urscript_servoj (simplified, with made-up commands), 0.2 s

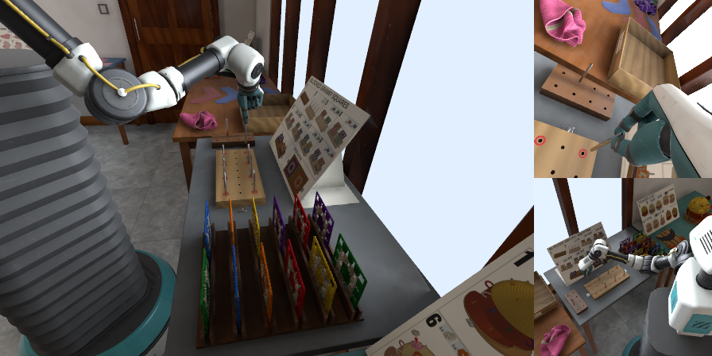R joints 21 25 86 49 -74 -37, 533 -324 147, 5 4 -100, 81 58 6, 0, tips 15 38 124, 16 54 126, 7 45 64, -10 42 58, -22 41 53. Torso joints 444. Base. Camera -79 -847 445, 68 48 -56, 59 -81 3
servoj([0.3582, 0.4417, 1.5013, 0.8530, -1.2893, -0.6462])
rq_move(255)
set_thumb([0.015, 0.038, 0.124])
set_index([0.016, 0.054, 0.126])
set_middle([0.007, 0.045, 0.064])
set_ring([-0.010, 0.042, 0.058])
set_little([-0.022, 0.041, 0.053])
set_torso([0.444])
set_base([0.000, 0.000, 0.0000])

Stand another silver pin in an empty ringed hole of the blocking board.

servoj([0.3573, 0.4409, 1.4970, 0.8535, -1.2861, -0.6496])
set_thumb([0.016, 0.046, 0.122])
set_index([0.017, 0.046, 0.123])
set_ring([-0.010, 0.041, 0.058])
set_little([-0.021, 0.041, 0.053])
set_base([0.000, 0.000, -0.0003])
